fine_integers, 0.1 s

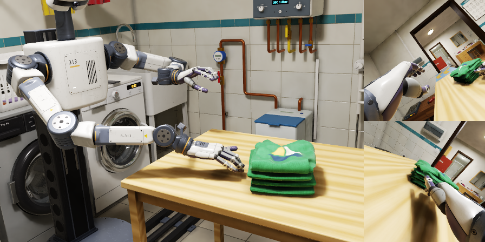R 784 -7 805, 35 26 -90, 84 33 42, 0, tips 55 104 74, 21 107 124, 4 100 125, -13 110 121, -32 99 105. L 552 242 1008, 80 -3 -60, -60 1 -80, 45, tips 15 -40 124, 21 -100 126, 4 -100 125, -13 -100 122, -28 -100 105. Base. Camera 1397 -950 1314, -61 74 -28, 78 62 -7
78379,-679,80513,16165,24340,6284,0,5531,10371,7419,2120,10658,12386,391,9998,12503,-1292,10988,12070,-3224,9927,10520,55195,24216,100775,-16528,16846,-8568,4525,1486,-3962,12381,2089,-9979,12563,382,-9994,12530,-1285,-10024,12153,-2789,-9982,10468,0,0,0

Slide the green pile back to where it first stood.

78377,-682,80540,16164,24336,6284,0,5502,10358,7414,2183,10879,12310,386,9979,12504,-1282,10914,12051,-3208,9952,10483,54587,22808,100931,-15427,16477,-9538,4532,1467,-3942,12384,2084,-9992,12560,389,-9942,12517,-1281,-9968,12227,-2789,-9985,10467,0,0,-2
